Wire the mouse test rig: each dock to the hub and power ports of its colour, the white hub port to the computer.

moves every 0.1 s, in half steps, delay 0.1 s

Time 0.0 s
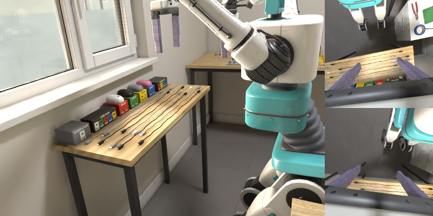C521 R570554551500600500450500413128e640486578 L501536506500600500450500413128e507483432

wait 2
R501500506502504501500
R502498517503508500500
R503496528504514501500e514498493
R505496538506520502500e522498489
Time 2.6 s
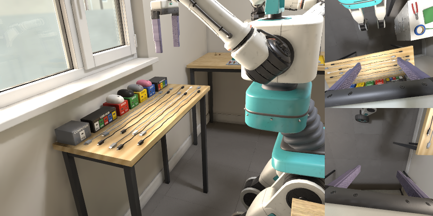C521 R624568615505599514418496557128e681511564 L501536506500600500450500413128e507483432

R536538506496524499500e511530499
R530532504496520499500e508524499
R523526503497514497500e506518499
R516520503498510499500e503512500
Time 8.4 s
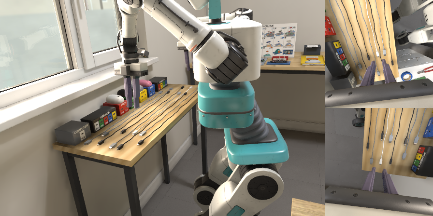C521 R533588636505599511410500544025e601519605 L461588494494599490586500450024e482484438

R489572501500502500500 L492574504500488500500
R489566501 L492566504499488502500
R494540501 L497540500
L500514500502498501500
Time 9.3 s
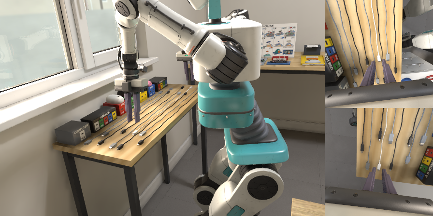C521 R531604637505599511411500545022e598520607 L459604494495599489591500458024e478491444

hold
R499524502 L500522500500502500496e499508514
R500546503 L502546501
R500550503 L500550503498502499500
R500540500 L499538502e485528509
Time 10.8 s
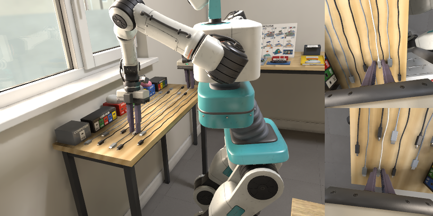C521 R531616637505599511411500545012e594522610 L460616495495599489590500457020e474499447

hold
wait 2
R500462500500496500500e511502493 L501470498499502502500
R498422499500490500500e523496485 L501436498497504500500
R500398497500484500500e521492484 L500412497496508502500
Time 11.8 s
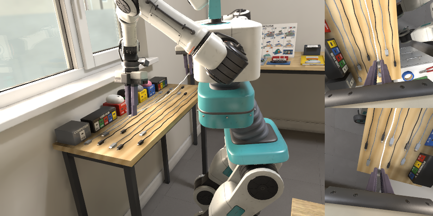C521 R529592634504599512405500530012e599520607 L458594493491598485586500449012e479488441

R435484418498476499500 L444468436492514504500
R430498415498474499500 L437488428493514505500e484508440
R432502413497474500500 L436500424492512506500e474524434
R433504411499476502500 L436506424492512506500e472532433
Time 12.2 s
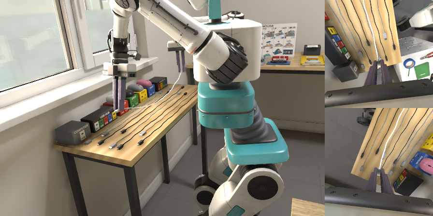C521 R516586618502599513401500511012e590523612 L447586480486597481581500441012e479486429

R432504413500476500500 L434506425492512506500e475536433
R432504413498474499500 L434504425492512506500e484532438
R432504413497474500500 L436504427492514506500e487534437
R432502413499476502500 L436502427494514508500e491534441
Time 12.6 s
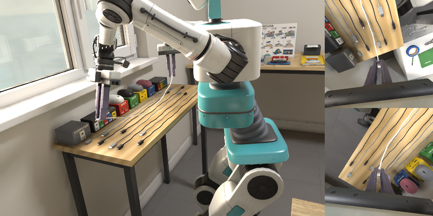C521 R501586599500599513400501492012e569532620 L433587463480595477575500434012e474493415

R432502413500476500500e370552497 L433504427494512508500e494536441
R432504413500474500500e373536484 L434504425494512508500e498532446
R432504413500474500500e383512476 L436504427495512506500e499532450
R433504411499476502500e392492471 L436504427495512506500e502534450
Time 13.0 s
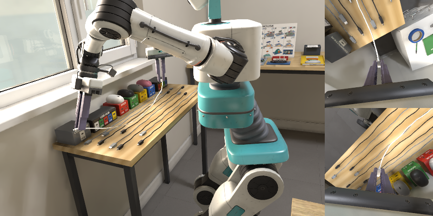C521 R487587580497599512404501474012e541543619 L419587447473593475568500427012e472501402

R432502413499476502500e403478467 L436504427494512508500
R432502413499474502500e409466459 L435502428494514508500e506530458
R433502411499474502500e414456453 L435502428494514508500e506534458
R433502411499474502500e419462447 L434504425495512509500e508530462
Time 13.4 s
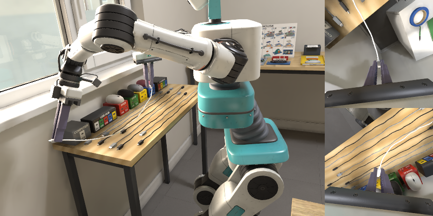C521 R474587563496599512409501458012e518539611 L407588433468591474562500421012e473508392

R433502414499474502500e423480439 L436504427495512509500e510522469
R433504414497476500500 L435502428495512509500e507520475
R432504413497476500500 L435502428495512509500e506518479
R433504411499474502500 L435502428495514509500e504518483
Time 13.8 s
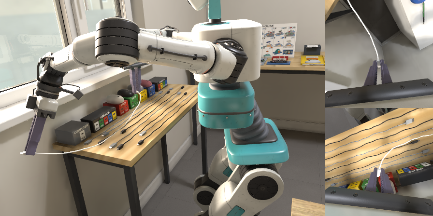C521 R458588541494599510420501440012e501533598 L391589415459588475553500415012e475514385

R435508413499474502500 L436502427495514509500e503520484
R437514412499474502500 L436502430496512507500e500522490
R441524411499474502500 L435502428496512507500e499522494
R446536412499476502500 L435502428495514509500e496522499
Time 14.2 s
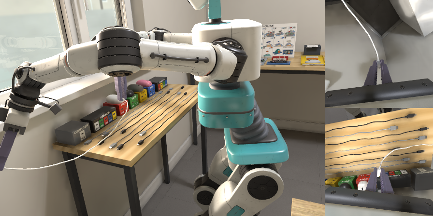C521 R444590522492599509433501426012e488533580 L377590399452585477544500410012e475518382

R450546415499476502500 L436502430497514510500
R454556426499476502500 L441502436497512510500
R457564442499478502500 L449502445496510507500
R464560471499484502500 L470500470
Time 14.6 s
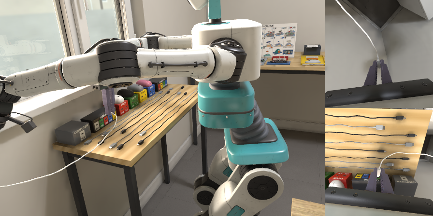C521 R433599504491599508448502415012e481537561 L363590383445581480535500406012e473524383

R472550500497490500500 L489500491
R473532514
R476516514499498502500 L502498501
R486506507
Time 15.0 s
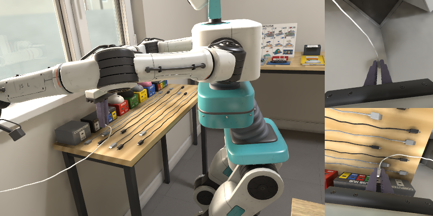C521 R426609501490599506455501411012e480542556 L359591379443580480533500405012e472527384

hold
hold
hold
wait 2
R496496502
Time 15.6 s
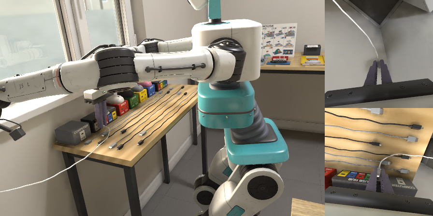C521 R424610502489599506455500410012e480542556 L360590379443580480533500406012e472526384

R493492505498502499500
R491494505
R489498507500500500500
R486500507502500504500
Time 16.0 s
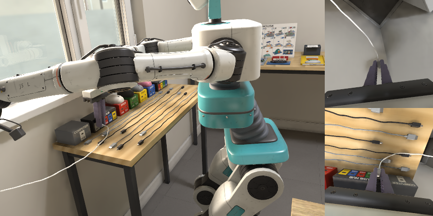C521 R423609503490599505455500411012e480542556 L360590379443580480533500406012e472526384

R481500510
R481500510
hold
hold
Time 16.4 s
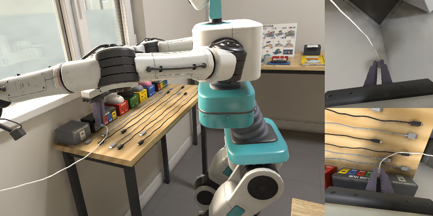C521 R422609503491599505455500411012e480542555 L360590379443580480533500406012e472526384

R477500512504500508500
R470500517
R462502521504502511500
R458502523504502514500 L497504500500500500500
R462502521
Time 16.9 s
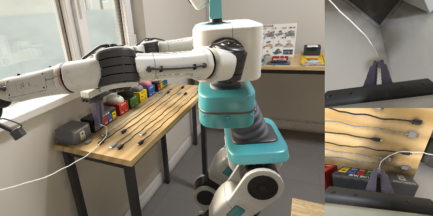C521 R421609504491599505455501410012e480541554 L360590379443580480533500406012e472526384

R464502519
R476500514502502507500
R486500507499502504500
R495500503499502504500
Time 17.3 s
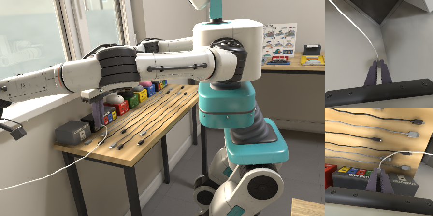C521 R421609504490599506456501410012e480541554 L360590379443580480533500406012e472526384

R500500500499502502500
R503498500
hold
hold
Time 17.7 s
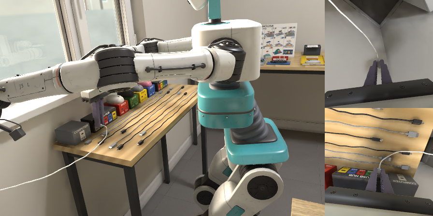C521 R421609504490599505455500411012e480541555 L360590379443580480533500406012e472526384

hold
R503500500500500500510
R503500500500500500508
hold
hold
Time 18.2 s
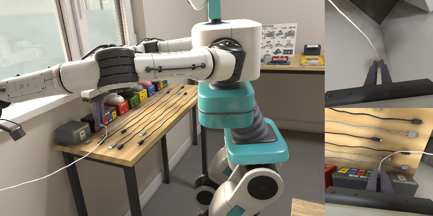C521 R421609504489599505455499411012e480541555 L360590379443580480533500406012e472526384

hold
R500500500
R501492498 L510502519501504498500
R505478497 L528506551502512494500
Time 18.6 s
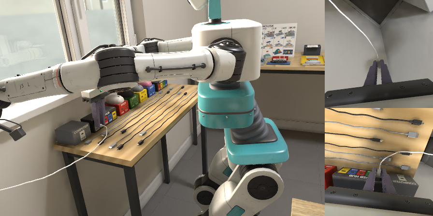C521 R421609504489599505455500411020e480541555 L360590379443580480533500406012e472526384

R510468498500502500500 L546506576503516490500e514480483
R513464500500506500500 L556508590503520487500e514476486
R515468504500510500500 L558510594503520484500
R519476508500514500500 L559512595503522484500
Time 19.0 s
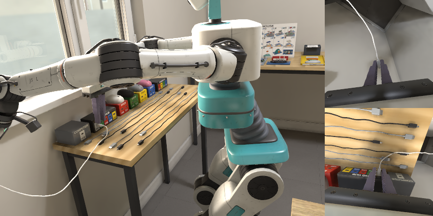C521 R423604503489599505454500411020e480539556 L367592392445583486524500403012e475523380

R523484513501518498500 L558512597503522484500
R524486517501518498500 L558510597501520486500e498486509
R526490519500518500500 L559510598501522486500e493484515
R526492519500518500500 L559510595501522486500e492488516
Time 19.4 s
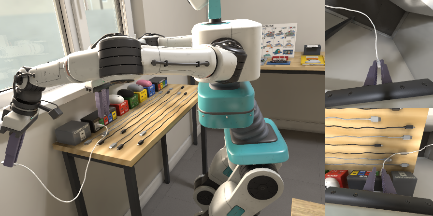C521 R428599506490599507443500418020e481536560 L381594415454589497506500400012e476520381

R525494520500518500500 L559510595501522486500
R525496520500516500500 L559510595500520484500
R525498520498516499500 L560510594498520483500
R525498520500518497500 L559508592499522486500e481490539
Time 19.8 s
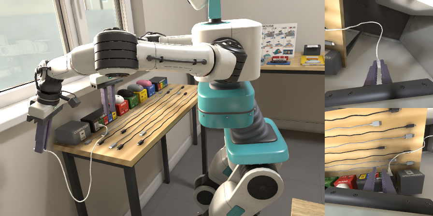C521 R433598510491599508433500425020e482536567 L392596433462593503492500400012e473518385

R526498519501518498500 L559510592499522486500e480488546
R526498519500518500500 L559510592499520486500
R526500522500518500500 L559508592496520486500
R526500522501516498500 L559510592496522486500
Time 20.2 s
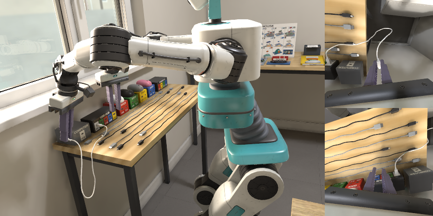C521 R439597515492599509423500436020e484536572 L406598456475597507475500403012e469517395

R525500520501516498500 L554516588496522486500e479502563
R525498520500518500500 L545526584496520489500e480508569
R526498522500518500500 L526534566496516492500
R526498522500518500500 L501544540498510493500
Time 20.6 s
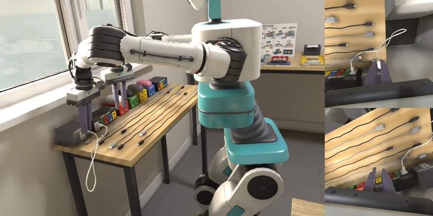C521 R444597519493599510415500447020e486536577 L418602476485599506460499409012e464517409

R525498520500518500500 L480538518
R525500520498518499500 L473522511501502498500
R520500514500512497500 L478506511
R509500508501506498500
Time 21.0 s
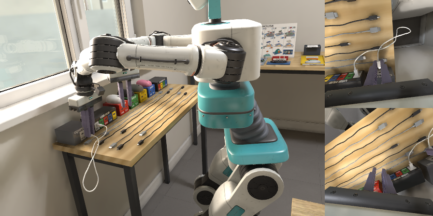C521 R449597523494599511410500457020e489537583 L416609481489599505455500411012e461523417

L497500500
hold
hold
hold
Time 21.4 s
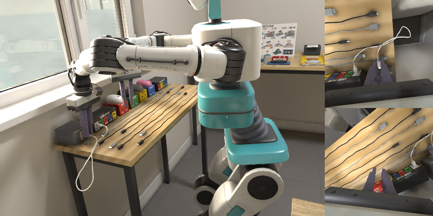C521 R451597525496599511408500461020e490537583 L414609483489599506455500411012e461524418

hold
hold
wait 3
L496498502
L492496504499500502500
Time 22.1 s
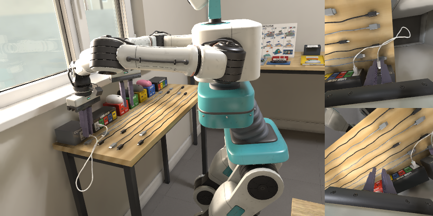C521 R451597525496599511408500461020e490537583 L414609483489599506455500411012e461524418

L491498505
L491500505500500503500
L486500507
L481500510502500504500
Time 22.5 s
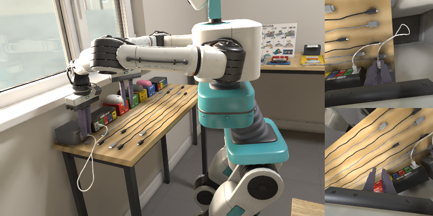C521 R451597525496599511408500461020e490537583 L412609483488599505455499411012e461524419

hold
hold
hold
L488500505
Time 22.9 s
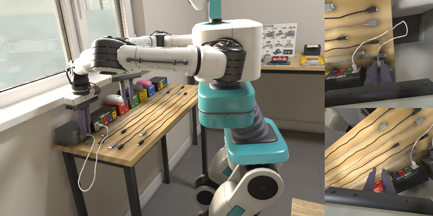C521 R451597525496599511408500461020e490537583 L412609484488599505455499411012e461525421

hold
hold
hold
L476500511505500507500
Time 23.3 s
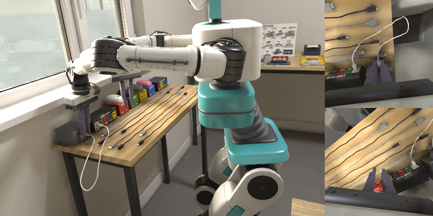C521 R451597525496599511408500461020e490537583 L411609484488599505455499411012e461525421

L466500516505500509500
L465502518
L467502515
L477500509506500508500
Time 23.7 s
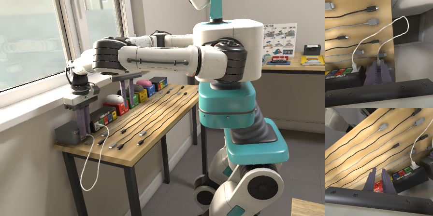C521 R452596525495599511408500461020e490537583 L411609484489599504455499411012e461526422

L488500505505500504500e502488494
L496500502502500504500e502486494
L501500498500500503500e502492491
L501498498e501498493
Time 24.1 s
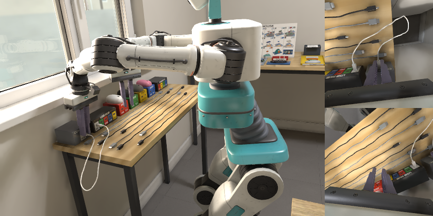C521 R451597525496599511408500461020e490537583 L411609484488599505455499411012e461524421

hold
hold
L501498498500500500510
L501498498500500500507
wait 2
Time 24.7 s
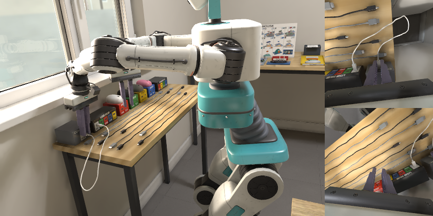C521 R451597525496599511408500461020e490537583 L411609484488599505455500411012e461524421

hold
hold
R500500500 L508504496498500496500
L520506491496498489500
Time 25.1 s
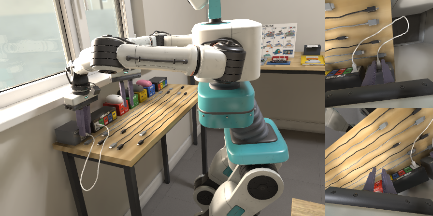C521 R451597525496599511408500461020e490537583 L411609484488599505455500411019e461524420

L530508486494500485500
L531508484494500485500
L526506488495500488500
L512502495497500495500
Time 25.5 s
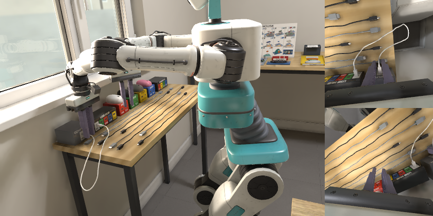C521 R451597525496599511408500461020e490537583 L416610482496600502455500411019e461525421

hold
hold
L500500500500500500490
hold
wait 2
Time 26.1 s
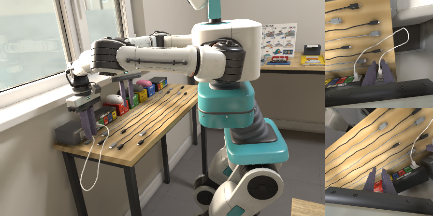C521 R451597525496599511408500461020e490537583 L418610481500600500455500411019e461525421

hold
hold
L496500502
L488500505
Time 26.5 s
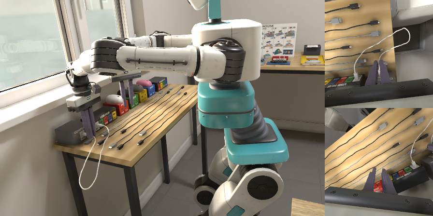C521 R451597525496599511408500461020e490537583 L418610481500600500455500411008e461525421

L481500510502500501500
L477502512502500504500
L474502512504500508500
L462500518505500512500
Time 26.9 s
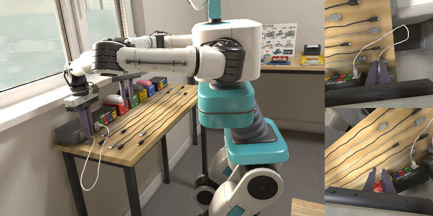C521 R451596525496599511408500461020e490537583 L416611482500600500455500411007e461527423

L458500520505500512500
L458500520
R495504503 L458500520
hold
